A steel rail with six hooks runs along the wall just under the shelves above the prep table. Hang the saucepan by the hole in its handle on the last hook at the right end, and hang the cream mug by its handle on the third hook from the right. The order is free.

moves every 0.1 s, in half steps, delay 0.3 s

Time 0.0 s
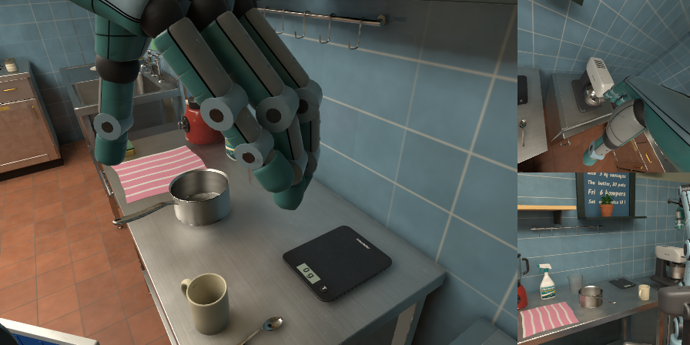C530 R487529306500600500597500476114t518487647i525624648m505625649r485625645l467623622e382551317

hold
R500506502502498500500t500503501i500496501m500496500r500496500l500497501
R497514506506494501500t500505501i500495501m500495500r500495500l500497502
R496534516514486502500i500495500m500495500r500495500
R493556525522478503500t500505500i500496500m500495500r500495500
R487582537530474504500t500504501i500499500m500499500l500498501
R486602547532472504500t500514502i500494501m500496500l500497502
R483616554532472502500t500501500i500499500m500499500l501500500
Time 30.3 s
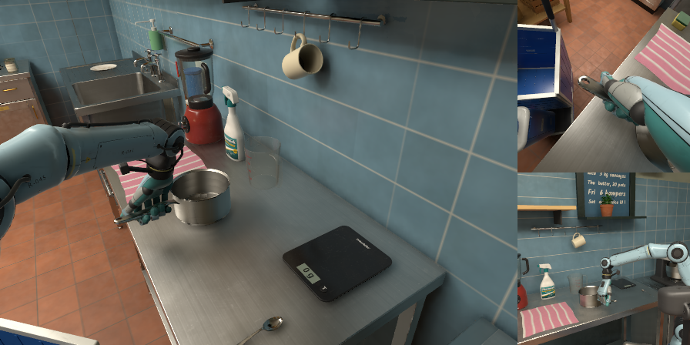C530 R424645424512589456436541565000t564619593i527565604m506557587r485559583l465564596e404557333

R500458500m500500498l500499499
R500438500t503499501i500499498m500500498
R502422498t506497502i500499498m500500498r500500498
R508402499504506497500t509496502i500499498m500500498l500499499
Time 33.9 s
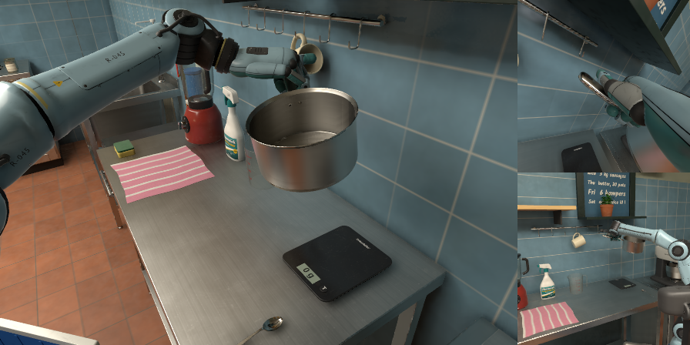C530 R518562426548587512587454482000t575616593i526550591m506549572r486551573l466560592e407555329

R581478532512546487500
R573482531507534491500m500501498
R557486525503522494500i500500497m500501498r500501498l500499499
R538492517
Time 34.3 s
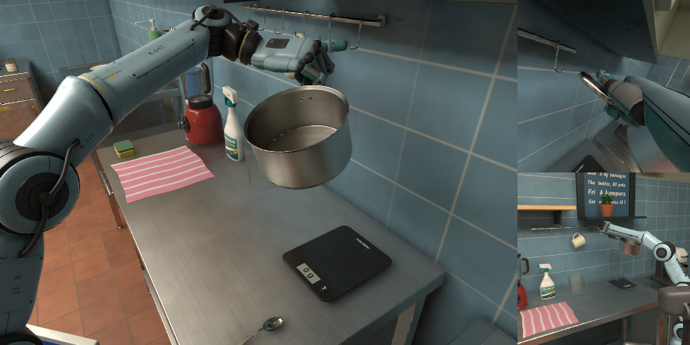C530 R532557429559581506571452449000t575616593i526548588m506548570r486550572l466558591e418559347

R519494508i500500497m500501498r500501498
R508496503i500500497m500501498l500499499
Rr500500498
Ri500500497m500501498
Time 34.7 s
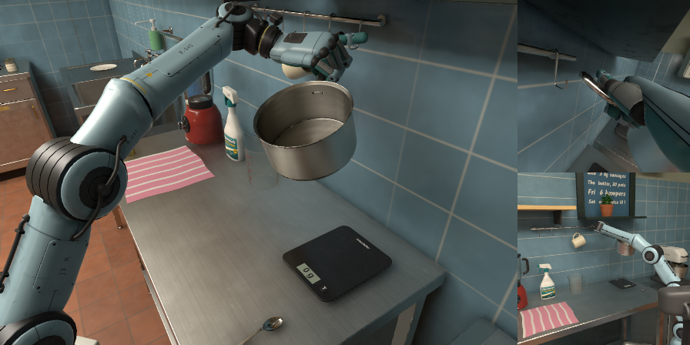C530 R542555433562578502563452439000t575616593i526547587m506548569r486550570l466557591e428566362

Rm500501498l500499499
Ri500500497m500501498r500501498
R498496500494500503500m500501498
R500496500492500503500i500500497r500501498l500499499
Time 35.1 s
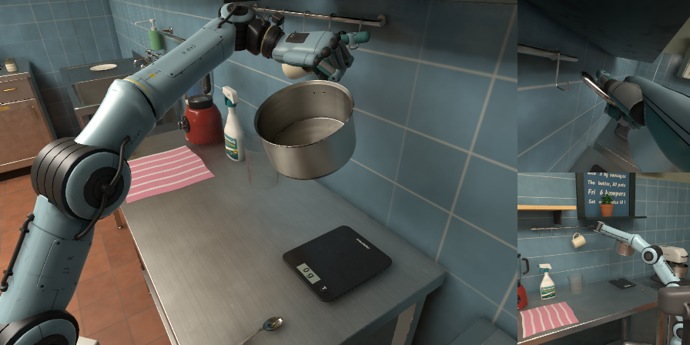C530 R543555433563578502562451438000t575616593i526546585m506547568r486549569l466556590e429567363

R503496504490500503500m500501498
R511496507490502501500i500500497
R519496512490502499500m500501498r500501498l500499499
R524498515490502497500i500500497
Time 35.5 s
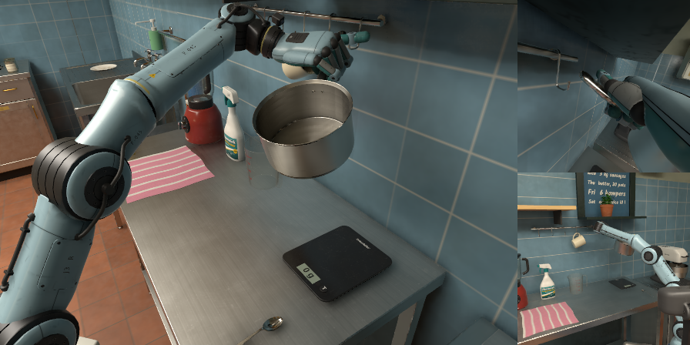C530 R543555433563578501562451439000t575616593i526545584m506547567r486548568l466555589e429567363

R522500515m500501498
R517502510r500501498l500499499
R511506507i500500497
R506508503
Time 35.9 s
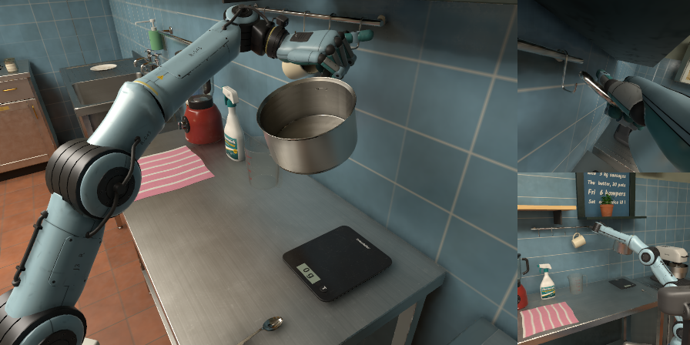C530 R546555435565576498560447440000t575616593i526544582m506547566r486548567l466554588e432569366

R502512502r500501498l500500499
R500514500i501500497
R500510500
R498506500493500505500l500500499
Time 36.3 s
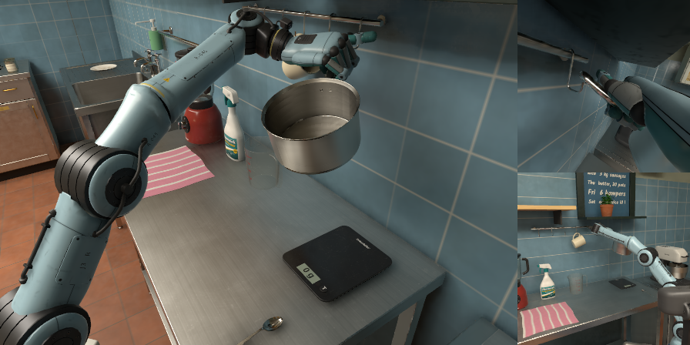C530 R548556436565576498560446440000t575616593i525543580m507546565r486548566l466553587e434570368

Ri500500497r500501498
R498498498
hold
Ri500500497l500500499
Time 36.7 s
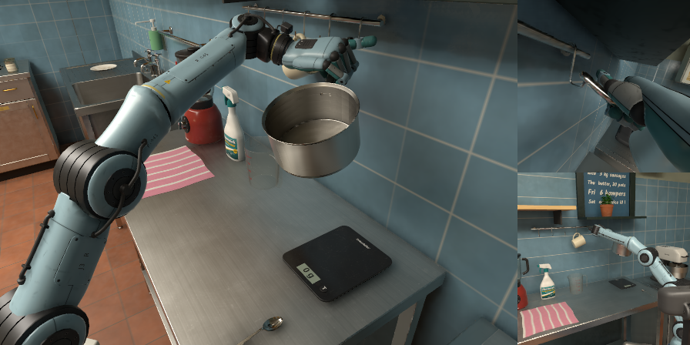C530 R548558436565576497560446440000t575616593i526543579m507546565r486547565l466553586e433570368

hold
hold
Ri500500497
hold
R496498498
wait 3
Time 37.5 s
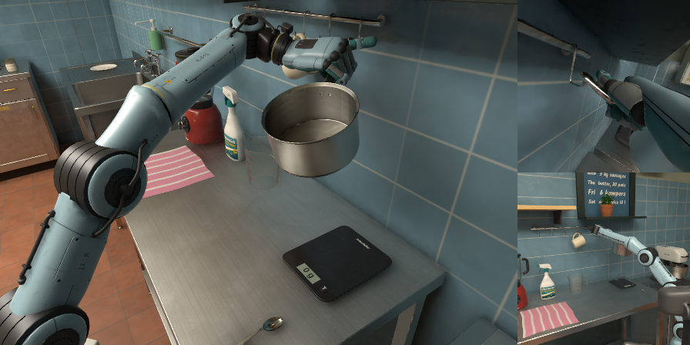C530 R548558436565576497560446441000t575616593i526541575m507546565r486547565l466552586e434570368

R500500500498500504500
R500502502500502500500
R501506504502502496500
R503510508505504495500
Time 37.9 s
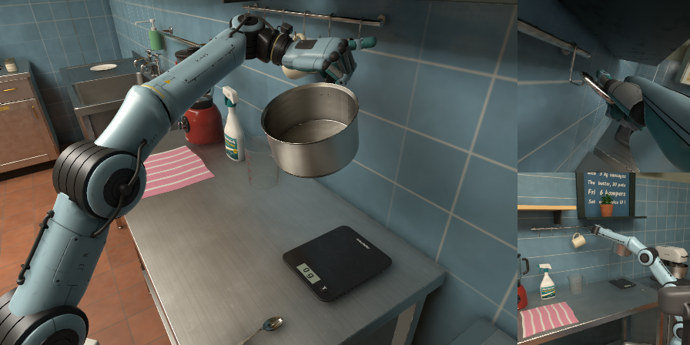C530 R548558436565576497560446441000t575616593i526541574m507546565r486547565l466552586e433570368

R505512511509506491500
R508516513514508488500
R510516515518510482500
R510516517523510481500
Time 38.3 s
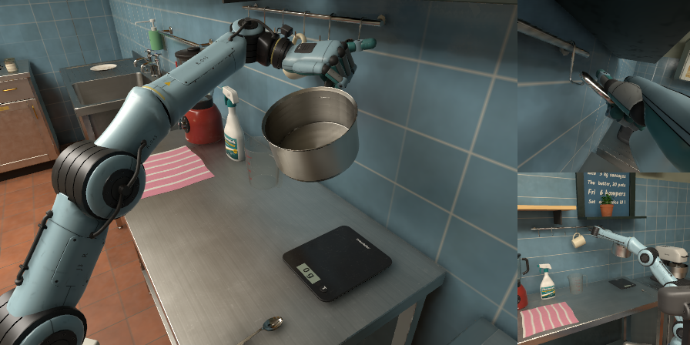C530 R549560437568573499557446438000t575615593i526541574m507546565r486547565l466552586e433570368

R512516520523510479500
R514516520525510481500
R514512520525510481500l500500499
R515510522525510481500
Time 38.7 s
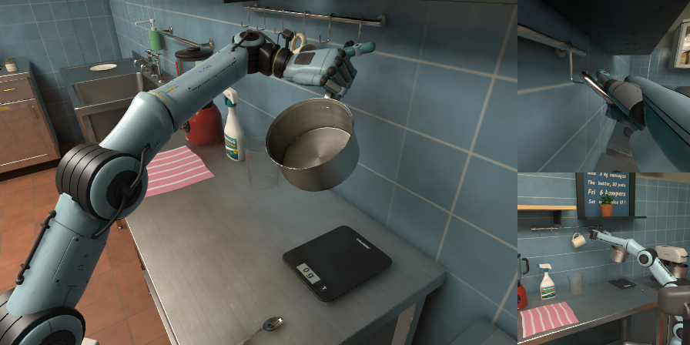C530 R551562440576565504547449428000t575615593i526541574m507546565r486547565l466552585e433572369

R515508522525510481500
R515508522527510481500
R515506522527510481500
R517506524528510481500l500500499
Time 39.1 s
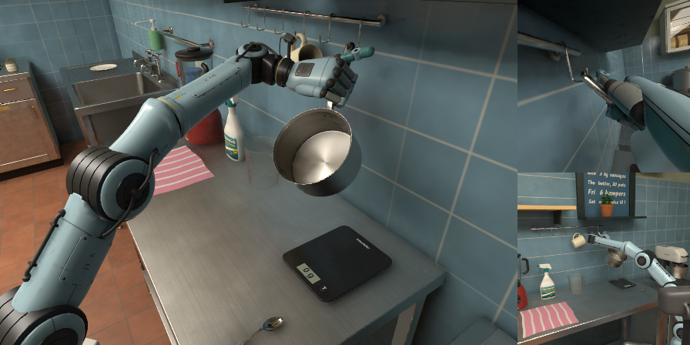C530 R554564444584553509537456418000t575615593i526541574m507546565r486547565l466552585e435575372

R517502524528510481500
R517500524528508481500
R517500524528508481500
R519500525528506481500
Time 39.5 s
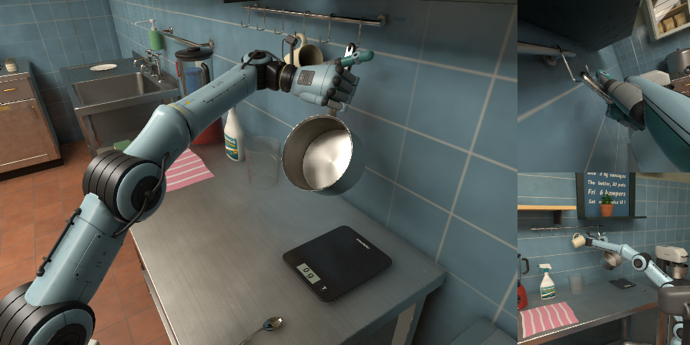C530 R557565448590541512527466410000t575615594i526541574m507546564r486547564l466552584e438580377

R519498525530506482500l500500499
R519498523528506483500
R516498520526506485500
R510498515519504490500
